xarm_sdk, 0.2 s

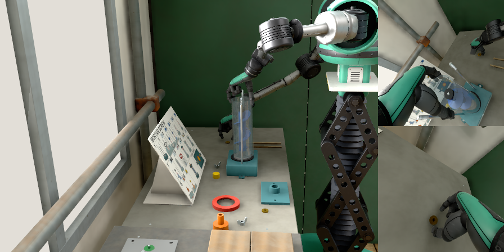R 524 -261 31, 0 0 -100, 97 -25 0, 26, tips 15 18 124, 15 75 125, 6 43 74, -10 40 66, -21 39 59. L 408 39 307, 0 1 -100, -91 41 1, 81, tips 15 3 125, 24 -93 126, 6 -93 126, -10 -43 56, -22 -42 51. Base. Camera 165 1783 795, 25 -91 -32, -97 -25 -5
right.set_servo_cartesian([524.0, -260.6, 30.8, 179.8, 0.1, 75.4])
right.set_gripper_position(230)
right.move_thumb(15.0, 18.3, 124.5)
right.move_index(14.9, 75.2, 124.9)
right.move_middle(6.3, 43.4, 74.0)
right.move_ring(-9.6, 40.1, 65.8)
right.move_little(-21.1, 39.4, 59.5)
left.set_servo_cartesian([407.7, 39.0, 307.3, 179.6, 0.4, -114.4])
left.set_gripper_position(717)
left.move_thumb(15.4, 3.0, 125.1)
left.move_index(23.8, -92.8, 125.8)
left.move_middle(6.2, -93.2, 125.8)
left.move_ring(-9.8, -42.8, 55.5)
left.move_little(-21.7, -41.8, 50.8)
base.move(0.0, 0.0, 0.0)

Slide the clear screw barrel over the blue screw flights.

right.set_servo_cartesian([523.7, -260.6, 31.0, 179.7, 0.0, 75.4])
right.move_thumb(15.3, 18.5, 124.4)
right.move_index(14.9, 75.4, 124.8)
right.move_middle(6.3, 43.7, 73.8)
right.move_ring(-9.6, 40.2, 65.4)
right.move_little(-21.6, 39.5, 59.6)
left.set_servo_cartesian([408.1, 38.5, 306.4, 180.0, 0.6, -114.4])
left.set_gripper_position(585)
left.move_thumb(16.4, -27.2, 126.1)
left.move_index(21.8, -71.0, 125.6)
left.move_middle(6.8, -74.2, 123.9)
left.move_ring(-10.0, -42.7, 55.6)
left.move_little(-21.3, -41.8, 50.8)
base.move(0.1, 0.0, 0.0)
